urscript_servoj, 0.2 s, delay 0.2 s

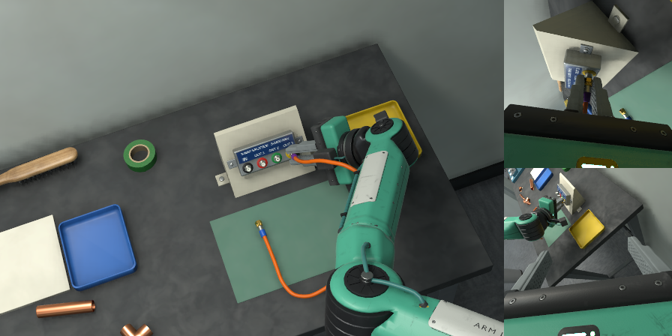R joints -16 63 35 133 -92 67 20, 468 -376 270, 63 48 -61, 30 -88 -38, 110. L joints 84 2 -113 79 -153 73 -14, 731 -62 70, 83 9 -55, -52 48 -71, 11. Torso joints 680. Camera 335 596 1385, 30 -40 -87, -89 -45 -11
servoj([-0.2806, 1.0964, 0.6068, 2.3233, -1.6120, 1.1706, 0.3526]) # right
rq_move(0) # right
servoj([1.4591, 0.0387, -1.9736, 1.3733, -2.6644, 1.2696, -0.2449]) # left
rq_move(228) # left
set_torso([0.680])

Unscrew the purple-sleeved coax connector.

servoj([-0.2798, 1.0976, 0.6054, 2.3238, -1.6125, 1.1697, 0.3538]) # right
servoj([1.4005, 0.0028, -1.7170, 1.1731, -2.3068, 1.3750, -0.1584]) # left
rq_move(254) # left
